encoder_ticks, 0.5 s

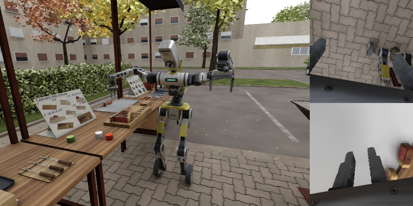R joints 69 130 -86 94 -77 78 -69, 97 -647 127, 0 1 -100, 53 -85 -1, 22. L joints 120 58 -97 71 -81 113 -166, 464 419 322, 0 0 -100, 0 -100 0, 110. Torso joints 395. Base. Camera 1593 404 518, -90 -35 -26, -35 94 -1
2837,3531,1073,3118,1172,2935,1262,22,3416,2704,948,2850,1129,3335,159,110,395,0,0,2048

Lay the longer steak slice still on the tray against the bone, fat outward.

2871,3438,983,2697,1230,2958,1171,22,3416,2704,948,2850,1129,3335,159,110,395,0,0,2048
